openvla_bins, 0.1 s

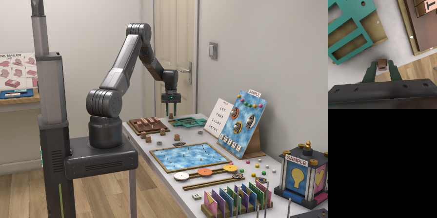R 42 29 2110, 1 96 28, -100 1 -1, 30. Base. Camera 653, -1 -96 -28

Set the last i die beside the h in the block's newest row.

128 128 128 128 128 128 0 128 128 128
